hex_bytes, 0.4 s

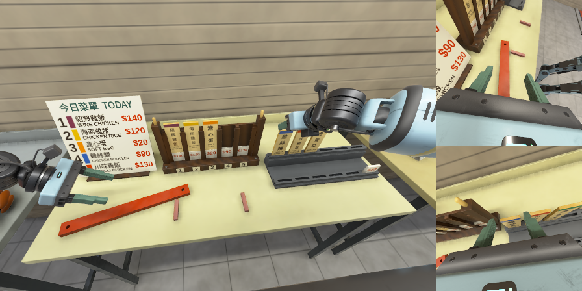R 246 344 451, -8 72 69, 99 0 11, 60. L -325 423 261, 77 61 18, 22 0 -98, 69. Base. Head -7 44. Camera 1364, 0 69 72, 100 0 0

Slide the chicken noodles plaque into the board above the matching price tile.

74880397D80080080074E800800800800800800609800800800800800
